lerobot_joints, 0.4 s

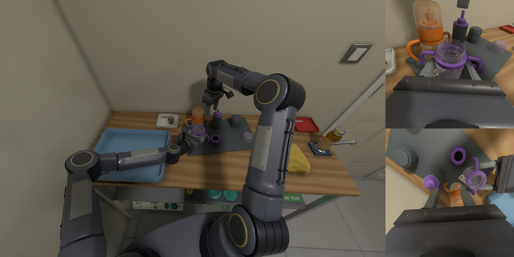R joints 11 41 11 64 -28 77 -25, 581 -306 171, -1 0 -100, -50 87 1, 52. L joints 8 90 53 93 6 -33 91, 540 -222 65, 57 -75 -33, -80 -61 0, 67. Torso joints 535. Base. Camera 48 -26 706, 63 -21 -75, -31 -95 0
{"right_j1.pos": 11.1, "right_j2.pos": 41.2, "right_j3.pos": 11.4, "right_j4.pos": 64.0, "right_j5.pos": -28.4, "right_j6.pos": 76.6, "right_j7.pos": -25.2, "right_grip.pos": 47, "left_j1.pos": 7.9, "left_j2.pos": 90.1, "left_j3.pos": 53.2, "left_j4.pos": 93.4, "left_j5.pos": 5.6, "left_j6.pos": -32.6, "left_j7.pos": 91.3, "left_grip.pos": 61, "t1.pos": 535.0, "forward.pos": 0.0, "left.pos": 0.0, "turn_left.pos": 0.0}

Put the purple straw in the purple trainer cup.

{"right_j1.pos": 15.1, "right_j2.pos": 46.5, "right_j3.pos": 10.6, "right_j4.pos": 52.5, "right_j5.pos": -28.1, "right_j6.pos": 79.8, "right_j7.pos": -32.1, "right_grip.pos": 47, "left_j1.pos": 7.9, "left_j2.pos": 90.1, "left_j3.pos": 53.2, "left_j4.pos": 93.4, "left_j5.pos": 5.5, "left_j6.pos": -32.7, "left_j7.pos": 91.3, "left_grip.pos": 55, "t1.pos": 535.1, "forward.pos": 0.0, "left.pos": 0.0, "turn_left.pos": 0.0}
